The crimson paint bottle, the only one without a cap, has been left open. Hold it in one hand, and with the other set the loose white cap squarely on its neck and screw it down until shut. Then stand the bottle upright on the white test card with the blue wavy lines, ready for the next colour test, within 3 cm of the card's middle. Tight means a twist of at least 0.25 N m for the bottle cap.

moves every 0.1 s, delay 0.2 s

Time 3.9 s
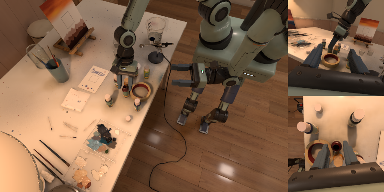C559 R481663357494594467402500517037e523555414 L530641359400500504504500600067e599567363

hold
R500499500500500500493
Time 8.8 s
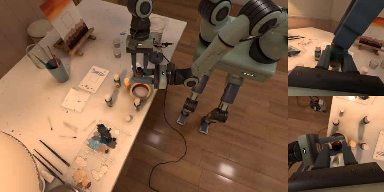C559 R498635360499594466400500504032e544539423 L492645361400500504504500600030e588581368

R499482496503484501504
R496478486506469502500
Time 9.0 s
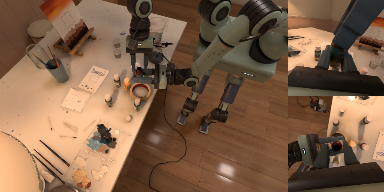C559 R498635360499594466400500503036e544539423 L492645361400500504504500600030e588581368

R493482477508457504500
R489494466509446507500
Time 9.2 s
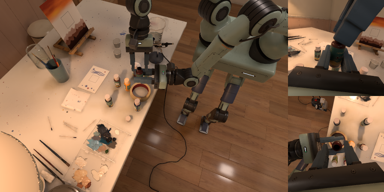C559 R498631360502595468400499492040e543539423 L492645361400500504504500600030e588581368

R486506460509441509500
R484515456509439510500e456539461
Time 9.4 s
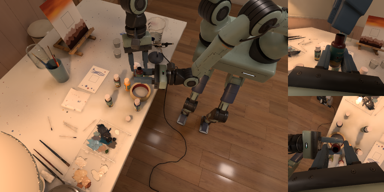C559 R497628355507596474407498465040e538543418 L492645361400500504504500600030e588581368

R482518455508438510500
R482524457507438509500
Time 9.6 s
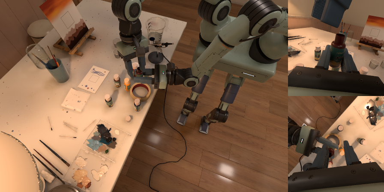C559 R494630348510598483426496433040e530549411 L492645361400500504504500600030e588581368

R483530461505438509500
R486541467504438508500
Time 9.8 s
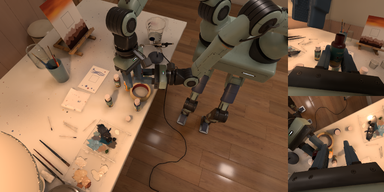C559 R491633340509599492456496410040e524557404 L492645361400500504504500600030e588581368

R489549473502438506500
R492556480500441504500
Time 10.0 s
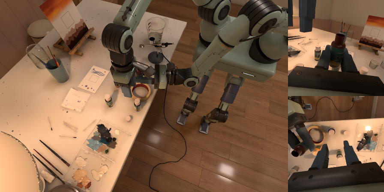C559 R488639333506600498493498400040e520565396 L492645361400500504504500600030e588581368

R494556485499447503500
R496547489498458502500
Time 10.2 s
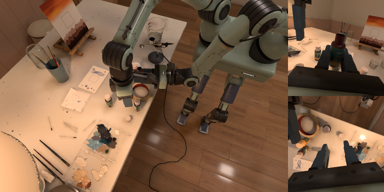C559 R487648329503600501530500405040e518572392 L492645361400500504504500600030e588581368

R497534493499470502500
R498519496499483501500
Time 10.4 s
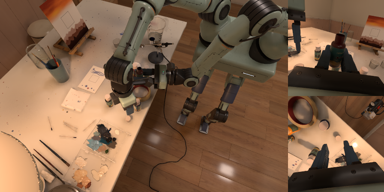C559 R486658326501600501558500419040e516577389 L492645361400500504504500600030e588581368

hold
hold
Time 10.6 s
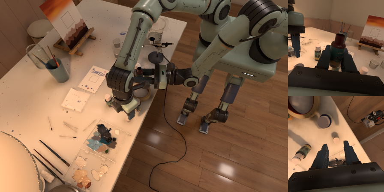C559 R485663325500600500571500430040e515580388 L492645361400500504504500600030e588581368

R500500500
hold
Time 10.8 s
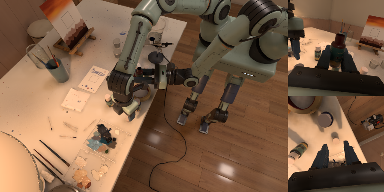C559 R485664324500600500574500433040e515580388 L492645361400500504504500600030e588581368

R500501500
R500508500e497506501
R500516501
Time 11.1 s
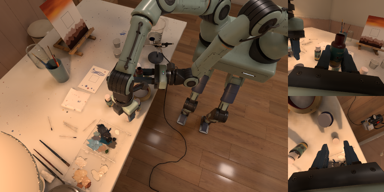C559 R485665324500600500574500432040e515580388 L492645361400500504504500600030e588581368

R500524501
R500526500
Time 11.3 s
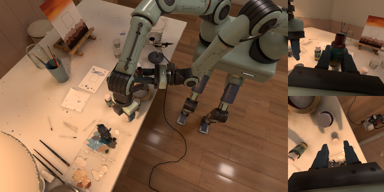C559 R485667325500600500574500432040e514582388 L492645361400500504504500600030e588581368

R500525500
R500521500
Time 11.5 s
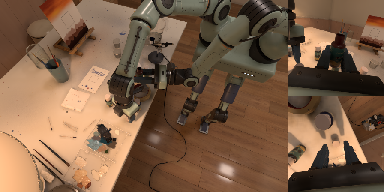C559 R485671325500600500574500432040e513584388 L492645361400500504504500600030e588581368

R500513500
R500506500500500500493
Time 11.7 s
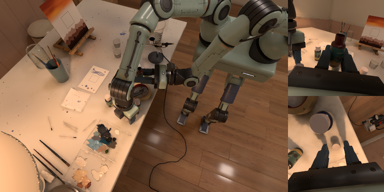C559 R485675325500600500574500432040e513586387 L492645361400500504504500600030e588581368

hold
R500500500500500500493
